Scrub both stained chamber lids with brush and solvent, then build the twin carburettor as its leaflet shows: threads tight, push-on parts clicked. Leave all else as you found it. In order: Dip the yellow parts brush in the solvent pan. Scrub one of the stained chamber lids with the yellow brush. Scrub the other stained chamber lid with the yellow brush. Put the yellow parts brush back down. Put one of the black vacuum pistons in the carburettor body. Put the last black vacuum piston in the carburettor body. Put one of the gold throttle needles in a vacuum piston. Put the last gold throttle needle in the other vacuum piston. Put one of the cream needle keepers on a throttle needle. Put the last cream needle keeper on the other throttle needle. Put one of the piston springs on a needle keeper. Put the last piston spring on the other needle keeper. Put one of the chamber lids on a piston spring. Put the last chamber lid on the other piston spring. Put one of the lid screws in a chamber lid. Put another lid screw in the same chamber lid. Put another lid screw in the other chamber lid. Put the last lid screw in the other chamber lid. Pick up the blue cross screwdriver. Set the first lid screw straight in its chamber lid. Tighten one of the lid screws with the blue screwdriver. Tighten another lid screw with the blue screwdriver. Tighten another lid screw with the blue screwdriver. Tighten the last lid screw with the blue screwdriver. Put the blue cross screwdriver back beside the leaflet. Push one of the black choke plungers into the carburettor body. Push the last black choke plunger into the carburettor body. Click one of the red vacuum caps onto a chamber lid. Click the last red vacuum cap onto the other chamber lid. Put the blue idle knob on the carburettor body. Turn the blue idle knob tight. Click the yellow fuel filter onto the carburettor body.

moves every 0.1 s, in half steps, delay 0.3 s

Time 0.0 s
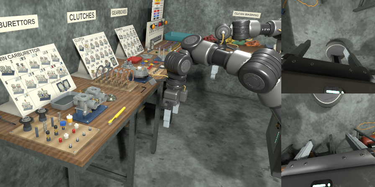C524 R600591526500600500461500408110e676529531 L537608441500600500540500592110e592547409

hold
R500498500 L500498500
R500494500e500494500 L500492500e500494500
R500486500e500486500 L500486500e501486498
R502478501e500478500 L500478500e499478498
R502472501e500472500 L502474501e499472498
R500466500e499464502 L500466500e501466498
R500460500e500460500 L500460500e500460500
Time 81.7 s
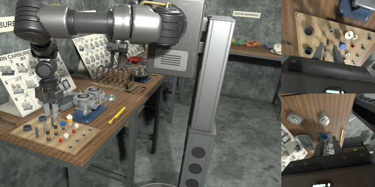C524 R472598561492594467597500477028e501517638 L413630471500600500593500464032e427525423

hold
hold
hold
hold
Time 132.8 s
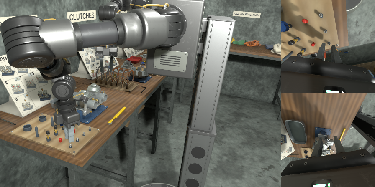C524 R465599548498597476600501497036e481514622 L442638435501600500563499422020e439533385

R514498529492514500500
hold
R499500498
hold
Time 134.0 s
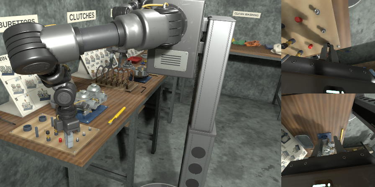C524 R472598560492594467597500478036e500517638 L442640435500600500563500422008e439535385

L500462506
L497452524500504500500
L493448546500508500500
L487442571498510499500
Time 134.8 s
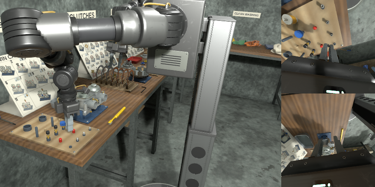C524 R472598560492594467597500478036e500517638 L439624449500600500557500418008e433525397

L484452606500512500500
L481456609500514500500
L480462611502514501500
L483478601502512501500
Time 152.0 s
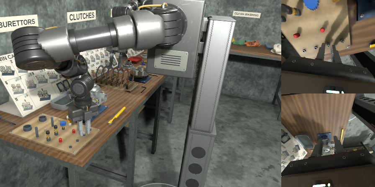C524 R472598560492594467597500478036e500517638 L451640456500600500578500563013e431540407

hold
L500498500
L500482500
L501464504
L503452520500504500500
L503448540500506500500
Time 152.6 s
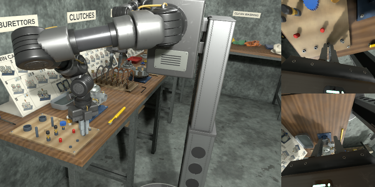C524 R472598560492594467597500478036e500517638 L451640456500600500578500563008e431539407

L504442566498510499500
L504438585498512499500
L505438595500512500500
Re500498500 L506442600500512500500e495448601
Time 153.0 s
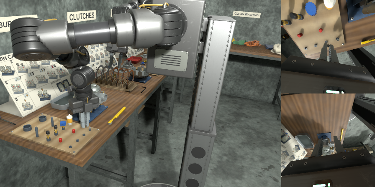C524 R472598560492594467597500478036e500517638 L452630462500600500580500560008e428532416

L506446600500514500500e501446602
L506448602500514500500e508450600
L506454606500514500500e516442601
L505464604500512500500e522450596
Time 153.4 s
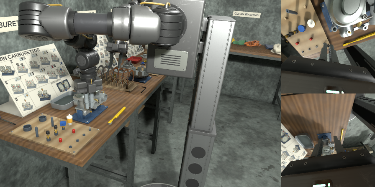C524 R472598560492594467597500478036e500517638 L453617482500600500585500553008e426521437

L505480589502512501500e521474577
L504494572502510501500
L502514542
L499522516
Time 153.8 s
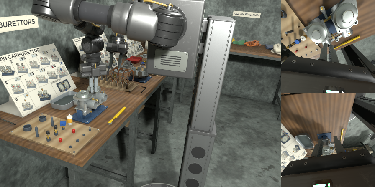C524 R472598561492594467597500478036e500517638 L454608504500600499590500544008e431512457

L499524504
L500520500500502500500
L500522500500502500500
L500522500
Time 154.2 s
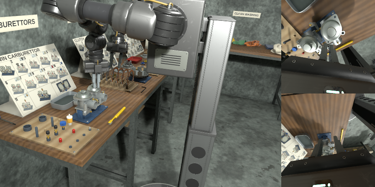C524 R472598560492594467597500478036e500517638 L454611512500600500591500541008e432515463

L501516498
hold
hold
hold
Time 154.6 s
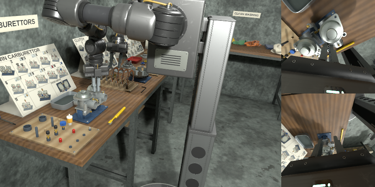C524 R472598560492594467597500478036e500517638 L454615512500600500592500540008e432518463

L500504500500500500512
hold
hold
hold
L500500500
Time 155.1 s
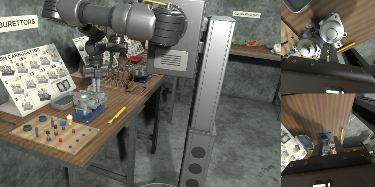C524 R472598560492594467597500478036e500517638 L454615512499600500592500540008e432518463

hold
L501488498
L501468498
L500458485500496500500
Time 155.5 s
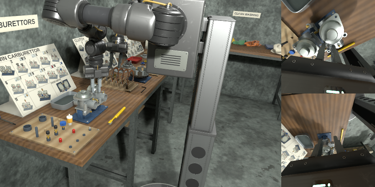C524 R472598560492594467597500478036e500517638 L454616512500600500592500540020e432518463

L502466465500492500500
L500484437500488500500e487482446
L500508408501484498500e481500423
L499532389501482498500
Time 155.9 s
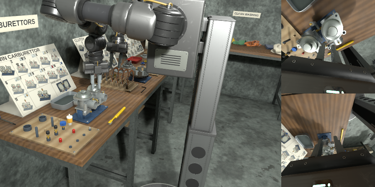C524 R472598561492594467597500478036e500517638 L454609509499600500590500543020e431513459

L500550385500482500500
L500568392498482499500
L501578402498484499500
L503586420500486500500
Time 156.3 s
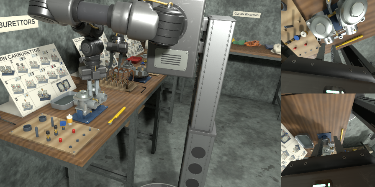C524 R472598560492594467597500478036e500517638 L454614488500600501584500554020e427517441

L500590442500490500500e507572448
L500580465500494500500
L500558485
L501532496
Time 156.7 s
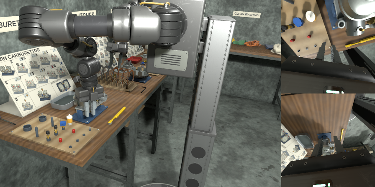C524 R472598560492594467597500478036e500517638 L454632471500600500578500562020e427532425

hold
L500502500
hold
hold
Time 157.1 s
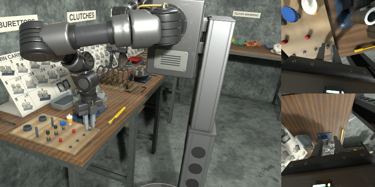C524 R472598560492594467597500478036e500517638 L455640468500600500578500563020e428539423

L500500500500500500480
hold
hold
hold
hold
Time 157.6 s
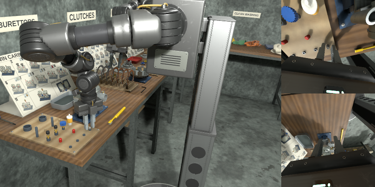C524 R472598560492594467597500478036e500517638 L454640468500600500578500563010e428539423

hold
L500486500
L499462502
L499434512
L497410530500504500500
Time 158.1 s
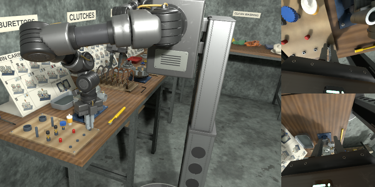C524 R472598560492594467597500478036e500517638 L454639468500600500578500563008e428539423

L493404552498508499500e494414555
L488410576498510499500e498414570
L487426594500512500500
L486438606500512500500
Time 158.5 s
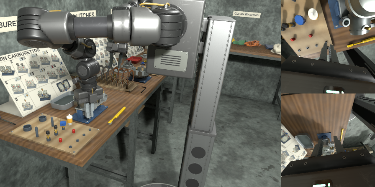C524 R472598560492594467597500478036e500517638 L453623474500600500580500561008e426524429

L484450612500512500500
L483462616500512500500
L484472620500514500500e526476597
L483480622500514500500e533482601
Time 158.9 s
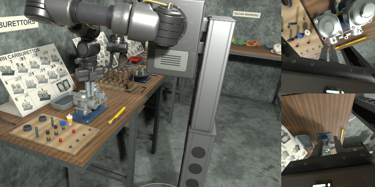C524 R472598560492594467597500478036e500517638 L450609496500600500584500554008e428513446

L485498614502514501500e535500596
L486514604502512501500
L487526580501510502500
L492532541
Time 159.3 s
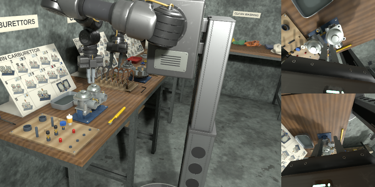C524 R472598561492594467597500478036e500517638 L447605521501600499589500545008e435510467

L496532515
L498524499
L501522498
L501522498
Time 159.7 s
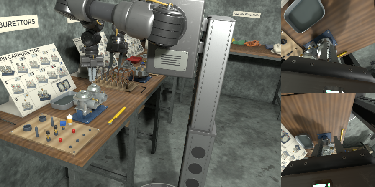C524 R472598561492594467597500478036e500517638 L445611532500600499591500541008e439515478

L500520500
L500512500
hold
hold
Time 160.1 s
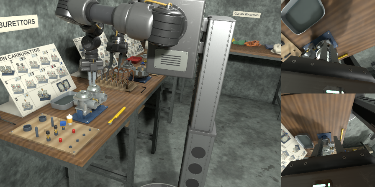C524 R472598560492594467597500478036e500517638 L445615532500600500591500541008e439518478

hold
R493498531506492495512 L500504500500500500512
R489498557510484493500 L500500500
R492498548508488494500 L500484500
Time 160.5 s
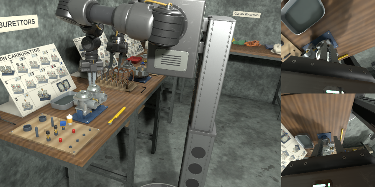C524 R472598560492594467597500478036e500517638 L445615532500600500591501541008e439518478

R496498528506492495500 L501462496502502501500
R491498552510486495500 L502454480504508501500
R481496594517476491500 L502456457508514502500e478462448
R475494620520472489500e506464500 L502464428512522503500e468458411
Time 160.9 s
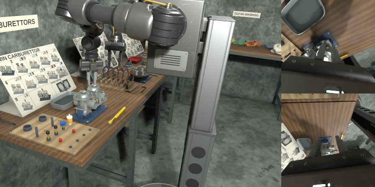C524 R470598570499596471599497486048e503515639 L445612532499600500592500540020e438516477

R472492629522472490500e497452489 L502468407513526504500
R472492629522474490500e490454485 L502474392514528502500
R474492626524474490500e483454480 L505478389514528502500
R473492628523474492500e480460477 L506484387514528502500
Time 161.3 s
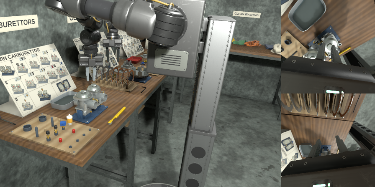C524 R466597593510598484599490504048e504509639 L446604518497600508596501527020e432508460

R474492626524474495500 L508488388515528500500
R477492606522478496500 L508492388515528498500
R484494577518482497500 L507492390515528498500
R490496541 L507494390515528498500
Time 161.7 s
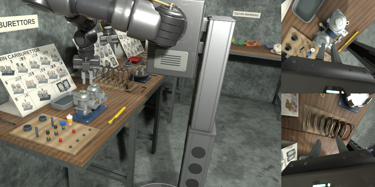C524 R460595619517598502596483520048e501501635 L447600495498598519600501506020e428505430

R496498513 L508494394513528498500
L509496411511524499500
L507498440509518498500
L503500470504510499500
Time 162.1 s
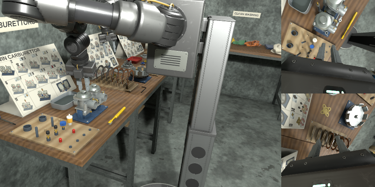C524 R458594629518598510594479526048e499500634 L449598472504595530599500486020e434510395

Le508496488
R499502504
hold
B500500501
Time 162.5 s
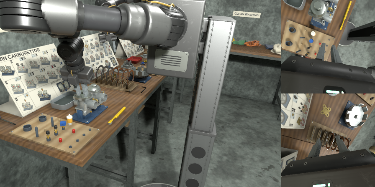C524 R458594629518598511594480526048e499500634 L450598463507594533597500477020e440512382

B501500506
B503500515
B506500525
L499500498 B508500536
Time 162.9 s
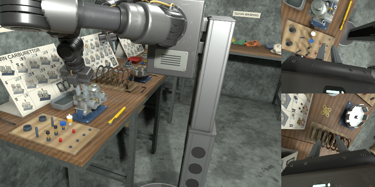C524 R457594629518598511594480527048e498500633 L450598463507594533598500478020e441512382

R495500496501498498500 B510500546
B511501554
B513501561
L501500496 B514501567
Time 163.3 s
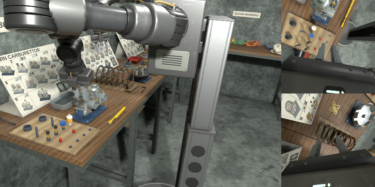C524 R440595619517598513591479536048e480500627 L450598453504594533599500488020e449512372

R501500498 B516501573
R499500498 B516501577
B517501579
B517501581
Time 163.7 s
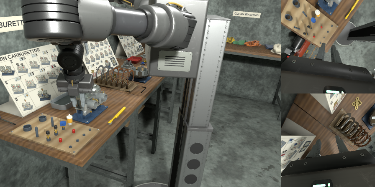C524 R411594595514598516582479554048e448500611 L453598434497594534600500508020e469512354

B517501581
B517501578
B517501576
B515501570
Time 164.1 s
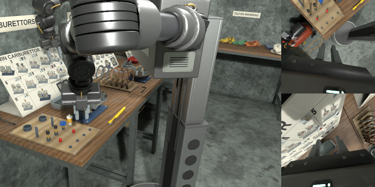C524 R383594559510598519566479572048e415500583 L462598413489594532595500531020e496512339

B514501566
B512501557
R501498502499500502500 B511501550
R501500504 B509501541
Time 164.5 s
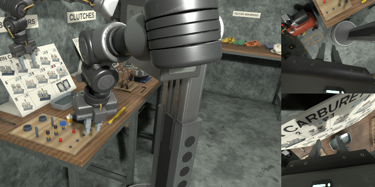C524 R365594521506598521550479584048e392500552 L474598396483594529586500551020e524512331

L499500502 B506501529
R501500504 B504500519
L499498504 B502500509
R500500506 L499498504
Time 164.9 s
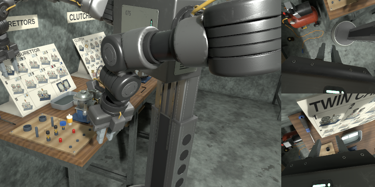C524 R359594498503598522538479590048e382500532 L483598387479594527579500561020e540512329

hold
hold
hold
R490504491
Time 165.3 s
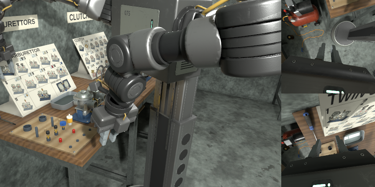C524 R359594496502598521537479591048e381500530 L484598386478594526578500563020e542512329

R478510481
R462536466
R448564456
R443588452
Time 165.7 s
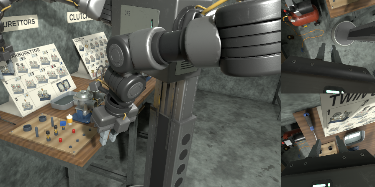C524 R357595494502598521537479591048e380501528 L484598386478594526578500563020e542512329

R445602453
R459606463
R472598475
R484576489e507578462
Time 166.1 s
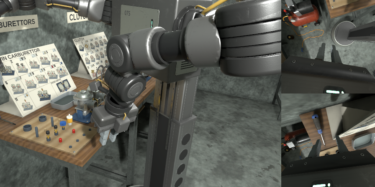C524 R345612484503598522537479590048e379515510 L484598386479594526578500563020e542512329

R493550496e505560483
R498524501
R500510500500500500500
R500500500
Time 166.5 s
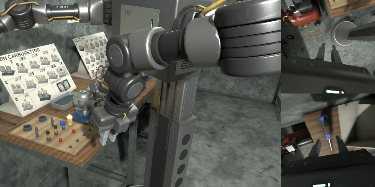C524 R341628481503598521537479590048e381530500 L484598386478594526578500563020e542511329

hold
hold
hold
R500522506500502500500
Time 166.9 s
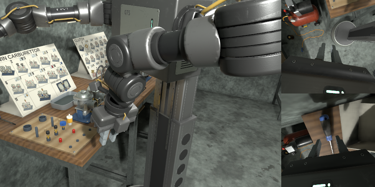C524 R341629481503598522537479590048e381532500 L484598386479594526578500563020e542512329

R501542511
R503550511500502500500
R502544509
R502538509
R502530507
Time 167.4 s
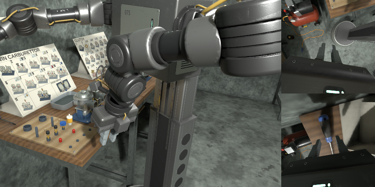C524 R342635482503598522538479590048e382537500 L484598386479594526578500563020e542512329

R501516504
hold
hold
hold
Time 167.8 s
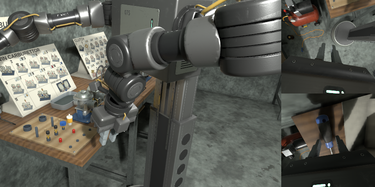C524 R342642484503598521538479590048e383542499 L484598386479594526578500563020e542512329

R500500500500500500460 L478500519493504494530
R500496500500500500460 L459500532488506490500
R497482497500500500460 L465500527490504493500
R495464494500500500462 L478500517495502496500
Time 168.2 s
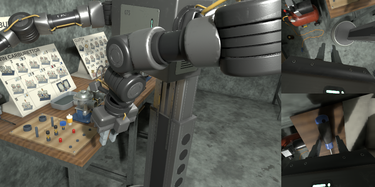C524 R342642484503598521538479590048e383542499 L483598387480595525579500562020e538511330

R501452490 L462500529490506493500
R508450486500500500500 L433502551483510487500
R527462487495506496500e487474530 L409502569477512485500e324464609
R548474491492512491500 L403500574475512484500
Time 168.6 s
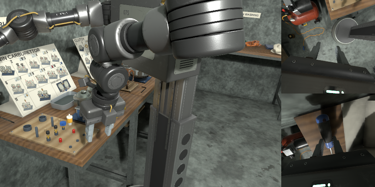C524 R342636483503598521538479590030e382537500 L475598393486597519581500559050e520508335

R574470490488516490500 L421498562479510487500
R599456481484520489500e485464581 L447498545484506491500
R614446473484520489500e490462576 L480500519
R619446470486520490500e494470565 L497500503498502499500
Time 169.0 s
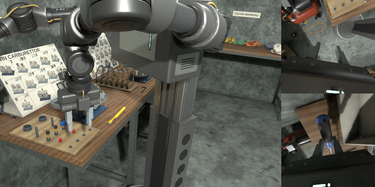C524 R351630480508598516544482588030e379531510 L456599407498600504585500552050e488502358

R617450472486520490500e498482562
R609454476484520489500e500488556 Le500502500
R606456479484520489500 L498500501
R609452478484520489500
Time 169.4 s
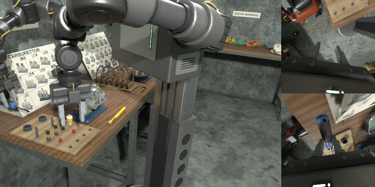C524 R375619474515599504556489582030e378525525 L454599409500600500586500551050e483501364

R611452476484520491500
R612450472484520491500
R610452474483520493500
R603456476485520494500e501490504 Le501500498
